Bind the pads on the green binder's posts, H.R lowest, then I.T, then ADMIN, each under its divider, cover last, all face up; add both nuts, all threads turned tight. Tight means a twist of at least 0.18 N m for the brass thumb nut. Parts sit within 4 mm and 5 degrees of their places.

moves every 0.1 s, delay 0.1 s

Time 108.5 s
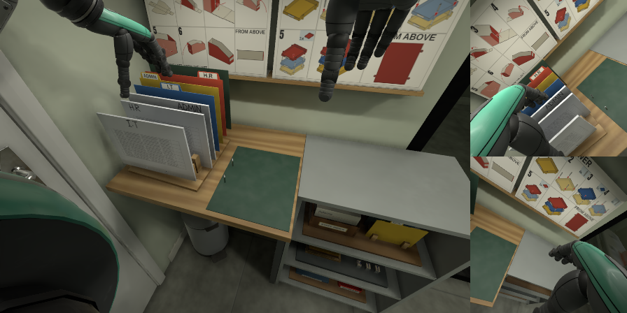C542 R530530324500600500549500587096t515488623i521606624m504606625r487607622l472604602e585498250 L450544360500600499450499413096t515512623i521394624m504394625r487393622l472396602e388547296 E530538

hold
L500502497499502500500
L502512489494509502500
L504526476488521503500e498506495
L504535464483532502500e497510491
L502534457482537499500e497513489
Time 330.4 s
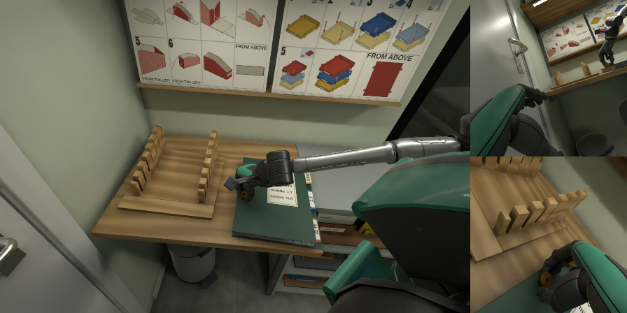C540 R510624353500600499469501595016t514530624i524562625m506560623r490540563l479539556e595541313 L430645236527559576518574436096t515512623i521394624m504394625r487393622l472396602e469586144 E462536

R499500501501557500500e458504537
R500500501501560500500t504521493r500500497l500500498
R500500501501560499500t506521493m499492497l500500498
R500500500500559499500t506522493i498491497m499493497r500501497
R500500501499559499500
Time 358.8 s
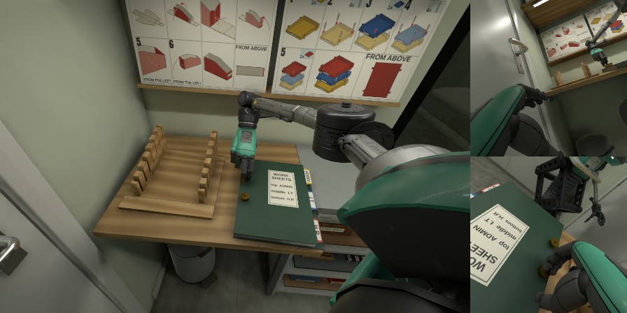C540 R514621378500600498483498401034t515521625i524569624m506571624r490540566l479539559e551553335 L431645236527559576518575436096t515512623i521394624m504394625r487393622l472396602e470586145 E462536

R506516501502520499500i500510503m500505503
R505517501502519499500i500511503m500505503
R504517501501513499500i501513503
Ri501515503
Ri501516503
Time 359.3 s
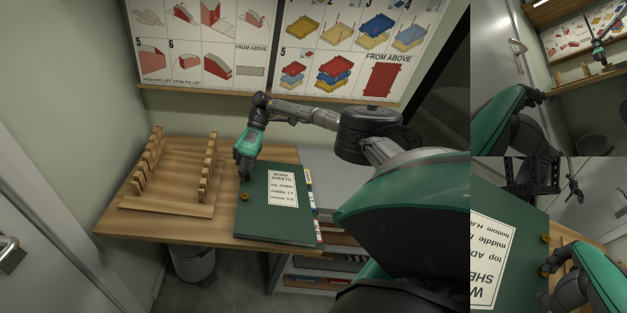C540 R515621378499600498454498411035t515521625i523567624m506574625r490540566l479539559e561553333 L430645236527559576518575436096t515512623i521394624m504394625r487393622l472396602e470586144 E462536

Ri501517503
R501517500502502498500i501518503
R503519500502508498500i502520502
R504520499502515498500i502521502m499501503
R505521498502519498500i502522501m499501502e523498493
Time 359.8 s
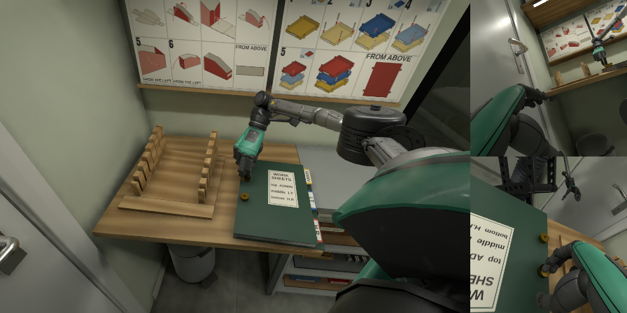C540 R516621378498600498447497415036t515521625i523567625m507576625r490540566l479539559e564552332 L431645236527559576518575436096t515512623i521394624m504394625r487393622l472396602e470586144 E462536

R504521497502519498500i502523501m499499502
R503520498501513498500i502525501
Ri503525501m499498502
hold
Ri503524501m499497503
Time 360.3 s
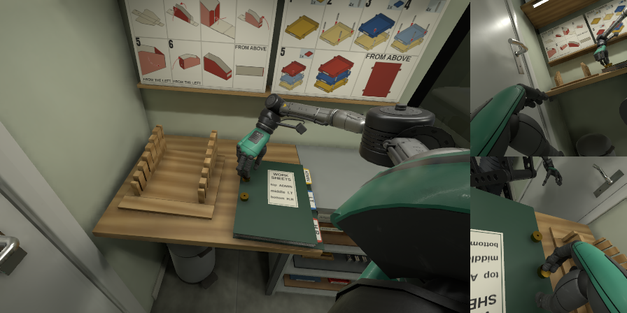C540 R517621377497600498431496428038t515521625i523571625m507576625r490540566l479539559e570551330 L430645236527559576518575436096t515512623i521394624m504394625r487393622l472396602e469586144 E462536

R501519500502500496500
R501514500i502522501m498496503
R502508501i501508500m499497502
R503502503i498485500m499500503
R502498503i498481500
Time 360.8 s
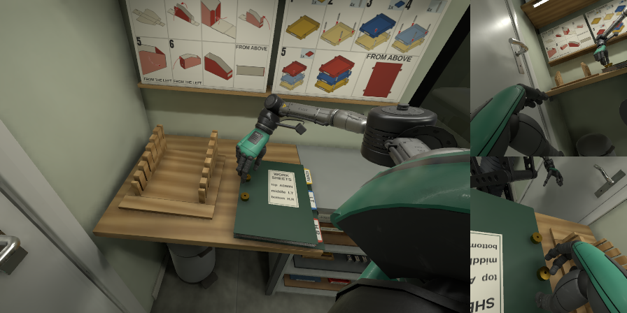C540 R517621376498600499431497427047t515521625i526593626m506572625r490540566l479539559e572550330 L431645236527559576518575436096t515512623i521394624m504394625r487393622l472396602e470586144 E462536

R501498501i499486499
hold
Rm500500499
R500500500i500499500
Rm501501498
